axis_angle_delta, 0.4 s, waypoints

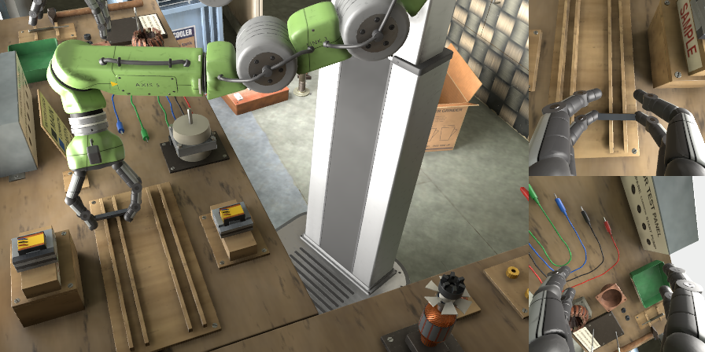R 390 -454 174, 19 -8 -98, 73 -65 20, 126, tips 18 -74 147, 18 74 147, -18 74 147, -18 -74 147. L 557 -24 31, 19 45 -87, 92 -38 0, 44, tips 18 30 146, 18 -29 145, -18 -34 146, -18 34 146. Base. Camera 756 615 695, -48 -56 -68, -76 65 0

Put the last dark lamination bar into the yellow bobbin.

right position: 0.0 0.0 0.0
left position: 0.0 0.0 0.4; gripper: 5.2; thumb: 0.0 0.4 0.1; index: 0.0 -0.4 0.2; middle: 0.0 0.1 0.0; ring: 0.0 0.0 0.0
